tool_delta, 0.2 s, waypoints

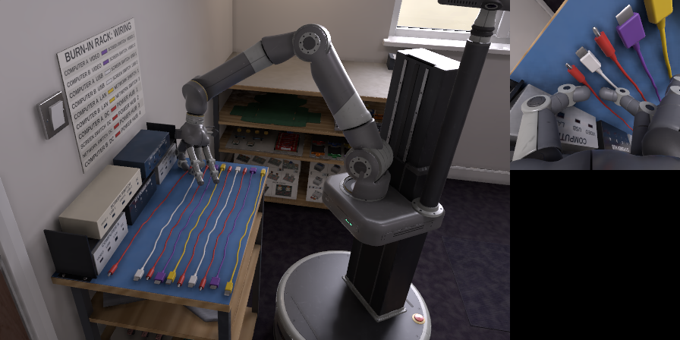R -210 750 1197, -14 96 -24, 63 -10 -77, 13, tips 0 -19 158, 30 125 157, 0 17 160, -30 125 157. Base. Camera 756, 1 52 85, 100 -3 0

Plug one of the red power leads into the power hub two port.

R501501502499500501501t500500501i500501500m500500500r500501500 B500500500
